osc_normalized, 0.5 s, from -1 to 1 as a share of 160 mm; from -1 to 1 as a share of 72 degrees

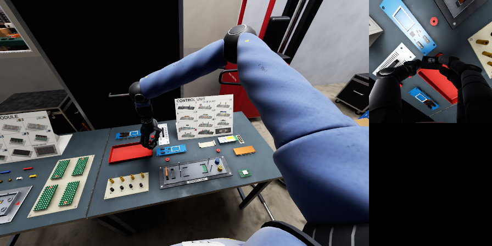R 702 66 117, 2 0 -100, -72 70 -1, 41, tips 0 -32 177, 15 28 178, -15 33 178. Base. Head -12 43. Camera 140 -20 780, 71 -14 -69, -20 -98 0

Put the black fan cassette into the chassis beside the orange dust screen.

[-0.760, -0.392, 0.074, -0.003, 0.000, 0.409, 0.66, 0.000, 0.000, 0.000, 0.000, 0.000, 0.000, 0.000, 0.000, 0.000, 0.000, 0.000, 0.000, 0.000, 0.000]
